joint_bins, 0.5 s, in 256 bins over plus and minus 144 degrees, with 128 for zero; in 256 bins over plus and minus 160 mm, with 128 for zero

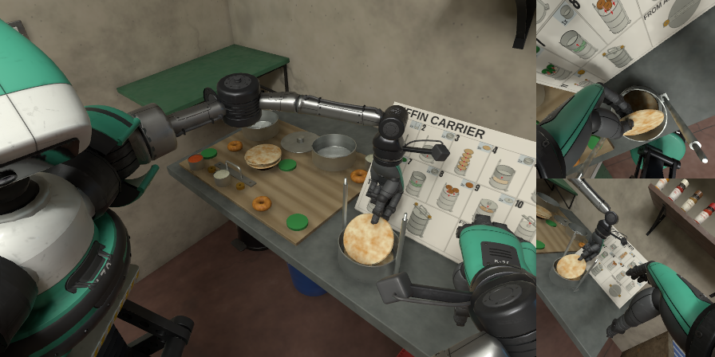R joints 84 7 -38 48 89 -75 -50, 651 37 278, 8 38 -92, 20 90 39, 96, tips 15 -12 123, 21 106 124, 4 106 125, -13 107 122, -28 104 102. L joints 101 48 -100 63 100 -86 70, 569 311 114, -38 -56 -74, -41 -61 68, 2, tips 15 -38 124, 23 -54 125, 6 -55 125, -10 -43 56, -22 -42 51. Torso joints 235. Base. Camera 483 -313 706, -19 78 -60, 98 16 -10

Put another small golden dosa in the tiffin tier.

128 128 128 128 128 128 128 255 128 128 128 128 128 128 128 128 128 128 128 128 128 128 128 126 127 128 126 128 130 127 0 127 134 130 128 126 129 128 126 129 128 128 128 128 128 128 128 128 128 128
